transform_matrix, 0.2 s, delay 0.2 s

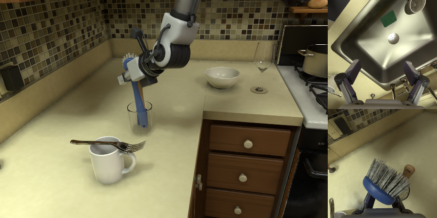R 691 -373 190, 74 -44 -51, -56 -82 -12, 0. L 678 248 206, 0 0 -100, 67 74 0, 96. Camera 426 276 461, 20 -86 -48, -98 -20 -3
right matrix: 0.362 -0.562 0.744 0.691 -0.373 -0.819 -0.437 -0.373 0.854 -0.120 -0.506 0.190; gripper: 0.000
left matrix: -0.745 0.668 -0.001 0.678 0.668 0.745 -0.001 0.248 0.000 -0.002 -1.000 0.206; gripper: 0.096

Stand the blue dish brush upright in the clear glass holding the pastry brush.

right matrix: 0.256 -0.634 0.730 0.688 -0.441 -0.748 -0.496 -0.377 0.860 -0.195 -0.471 0.192
left matrix: -0.745 0.668 -0.002 0.678 0.668 0.745 -0.001 0.248 0.000 -0.002 -1.000 0.205
